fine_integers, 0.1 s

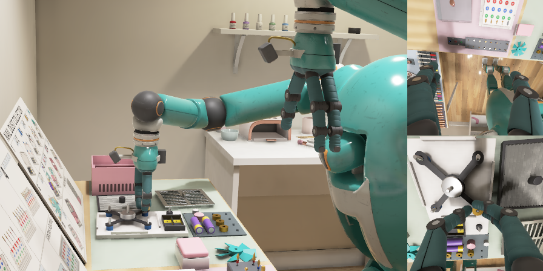R 551 -181 42, 1 -2 -100, -3 -100 2, 8, tips 0 -14 144, 12 3 142, -12 19 148. L 383 302 318, 0 0 -100, 0 -100 0, 126, tips 0 75 145, 12 -74 147, -12 -74 147. Base. Camera 746 1070 481, -25 -95 -21, -97 25 4
55140,-18065,4173,31214,-541,114,770,0,-1385,14412,1151,254,14197,-1151,1937,14758,38334,30213,31812,31374,3,-4,12610,0,7514,14544,1151,-7405,14655,-1151,-7405,14655,0,0,0

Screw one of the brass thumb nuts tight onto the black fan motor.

55099,-18106,4146,31221,-565,112,1462,0,-1613,14408,1151,793,14333,-1151,2167,14757,38332,30197,31826,31375,1,-1,12610,0,7514,14544,1152,-7405,14655,-1151,-7405,14655,0,-14,-1
